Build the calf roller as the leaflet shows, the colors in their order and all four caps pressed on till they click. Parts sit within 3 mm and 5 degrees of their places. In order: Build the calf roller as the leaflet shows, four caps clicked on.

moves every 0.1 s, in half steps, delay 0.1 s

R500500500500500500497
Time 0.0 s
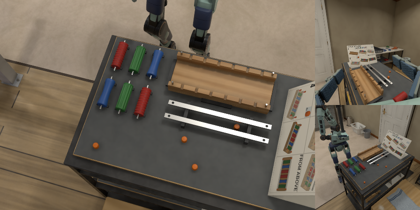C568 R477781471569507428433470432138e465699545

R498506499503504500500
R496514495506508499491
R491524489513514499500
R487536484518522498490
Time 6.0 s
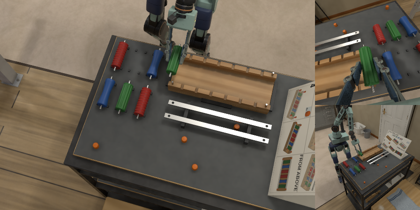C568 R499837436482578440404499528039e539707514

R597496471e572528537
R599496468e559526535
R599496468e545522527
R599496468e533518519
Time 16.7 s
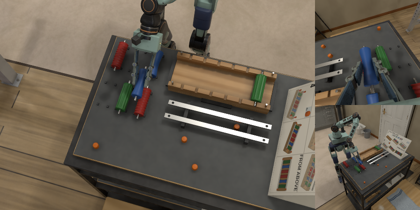C568 R467839414479569431404499528031e550740487

R612490501e562478576
R611490503e552476576
R613492504e544476576
R609490502500500500500e535478572
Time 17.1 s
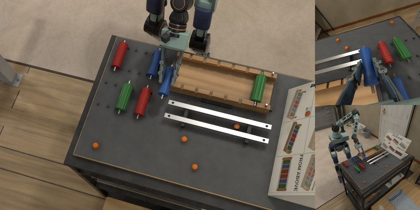C568 R492837415479569431404499528031e563735504

R612490498e527478569
R612490501e525486565
R611490503e523490561
R609490502e513486551
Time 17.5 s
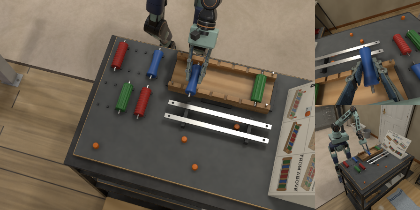C568 R517835415479569431404499528031e570730519

R612490501e503484541
R610490500e496482529
R615494501e494484518
R606504502e500494507
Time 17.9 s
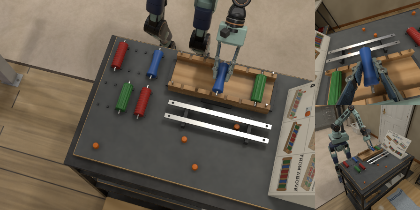C568 R541832415479569431404499528031e572727529

R588526501e516520499
R559552500
R530556499
R510544500
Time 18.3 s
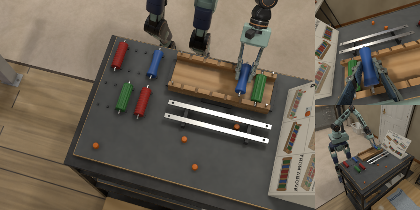C568 R560838416479569431404499529031e575730529

R499524502
R497508500
hold
hold
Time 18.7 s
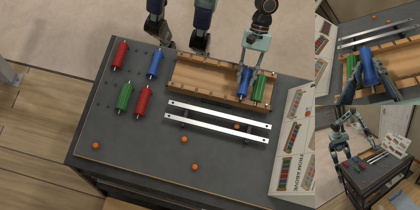C568 R561845416480569431404499528031e579737529

hold
R500504500
R500508500
R501510498
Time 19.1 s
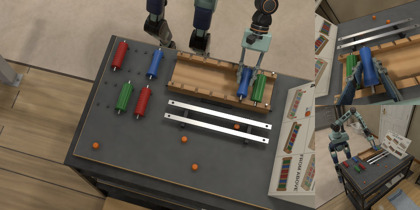C568 R561845416479569431404499528031e579737529

R500510500
R499510502499500502500
R500510500
R500510500
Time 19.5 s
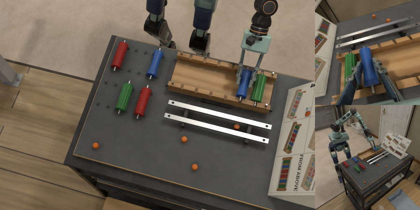C568 R561848416479569430404499528031e580739529

R500510500
R500510500
R500510500
hold
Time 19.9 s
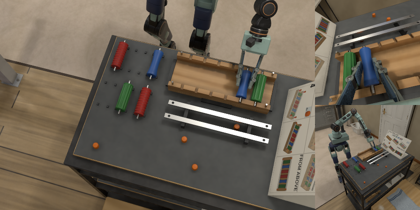C568 R561850415479569430404499528031e581742529

hold
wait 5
R497500500500500500510
R497500500500500500507
hold
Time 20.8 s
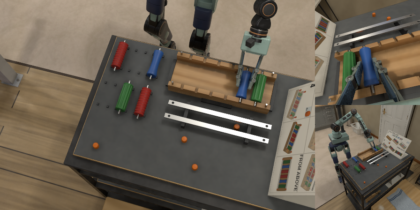C568 R561851415479569430404499528031e582743529

hold
R502492501
R502476501
R500458500
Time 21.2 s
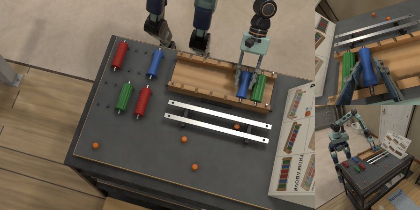C568 R561850415479569430404499528038e582742529

R494440498
R475440497500500500503
R449460493
R425482488500500500503
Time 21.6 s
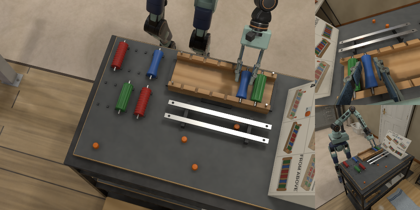C568 R559839415479569430404499528041e576731529

R408496488
R399502487
R397502486500500500500
R397502486500500500505
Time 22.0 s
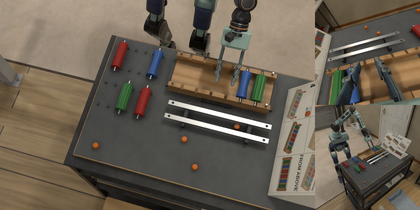C568 R539836413479569430404499528044e575733526

R396502487
R393500488502500501503
R398500489
R397502486500500500503
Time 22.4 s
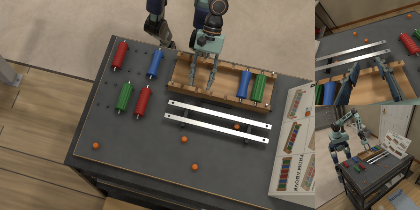C568 R516837410480569431404499527052e574739516

R397502486
R396502487
R394500486
R396500485500500500505
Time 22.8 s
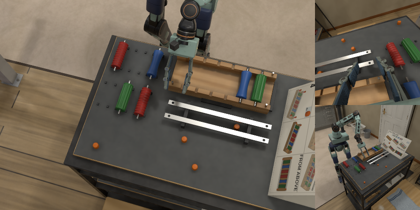C568 R494837407480569431404499527055e567743502

R399502487e439514434
R405508489e442524439
R424524490e454534448
R447536495e469540458
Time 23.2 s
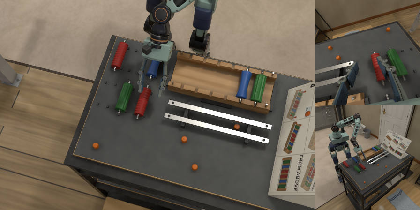C568 R471838404480570431404499527060e554747487

R478538497e486536475
R494530501500502500503e496530488
R500516500500502500503
hold
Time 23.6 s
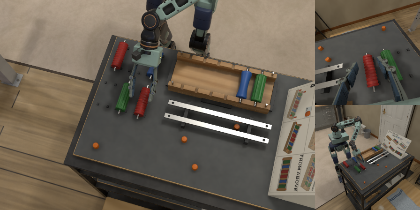C568 R464846404480570431404499527061e550754481

hold
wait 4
R503500500
hold
hold
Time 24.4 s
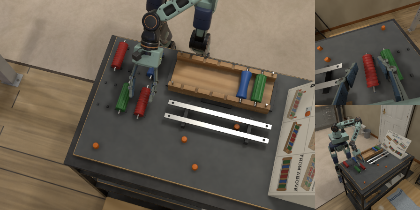C568 R464846403480570431404499527063e550755481

hold
R500522500
R500544500
R498552499502498501500
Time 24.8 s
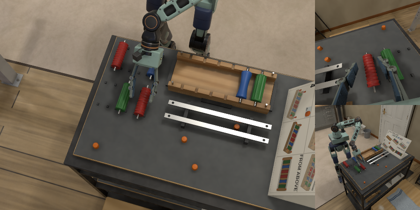C568 R465848403480570431404499528063e550756480

R499548502e503546490
R499530502e502532494
hold
hold
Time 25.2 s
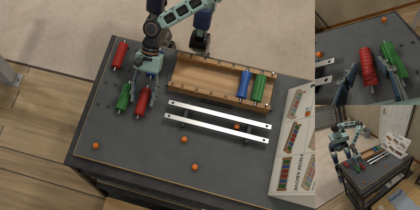C568 R464858403480570432404498527063e550764478

R500500500500500500460
R500500500500500500460
R500500500500500500460
R500500500500500500466
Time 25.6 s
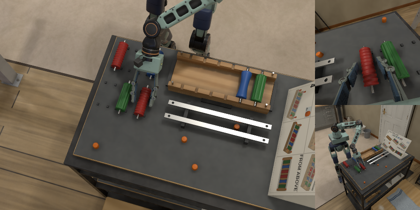C568 R464858403480570432404498527052e550764478

hold
hold
hold
hold
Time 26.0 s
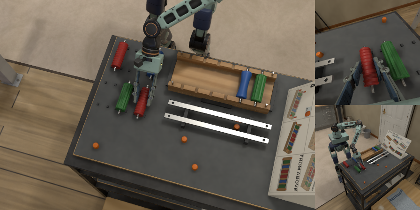C568 R464857403480570432404498527039e550764478

R500484500
R502464501
R509438501e504446518
R518420503e515434530
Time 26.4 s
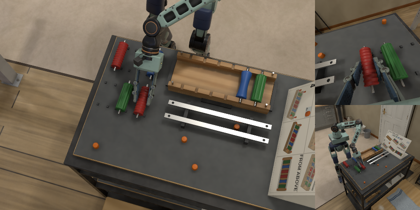C568 R465854403480570432404498527039e550761479

R540420509
R566434515
R586458517e553450570
R598480518e557470572
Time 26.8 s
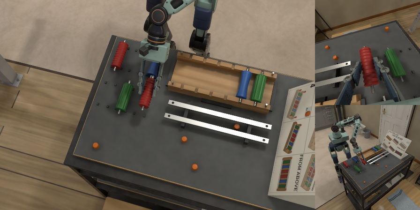C568 R473838405480570432404498527039e555746488

R599496519e555482571
R601500520e549484572
R599502519e542484569
R599504519e535482569
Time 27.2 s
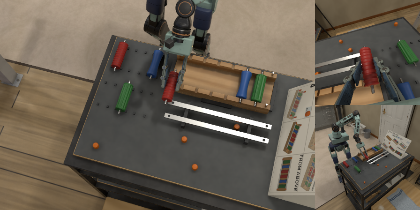C568 R495835409480570431404498527039e568741505

R599502519e527480566
R599500519e521478564
R599502519e513476558
R602502519e506476553
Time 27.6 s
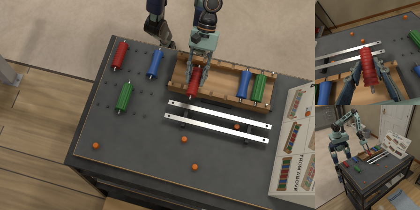C568 R517836413479570431404498527039e574736519

R602502519e502474546
R597504520e499476536
R582514516e504494525
R560526513e512514514
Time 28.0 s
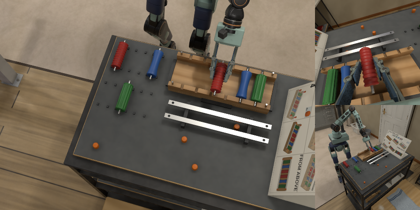C568 R540837418480570431404499527039e575731530

R534534507e520530507
R513534502e522536501
R501520498e513524499
Re503506500
